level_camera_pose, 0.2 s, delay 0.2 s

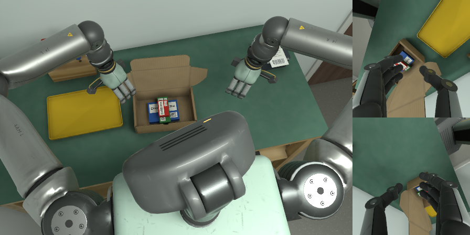R 213 947 551, -17 99 2, -36 -4 -93, 36, tips 0 -28 145, 23 26 147, 0 26 147, -23 26 147. L -191 956 531, 15 99 -5, -68 14 72, 35, tips 0 27 144, 23 -26 147, 0 -26 147, -23 -26 147. Base. Camera 2004, 0 91 41, 100 0 0
R553737388483599502464496407036t500500500i500500500m500500500r500500500 L452739383515599495432514572035t500500500i500500500m500500500r500500500 B500500500

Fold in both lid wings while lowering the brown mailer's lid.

R542733396476597500491498400036 L446735388521598502455508589036t500501500m500499500r500501500
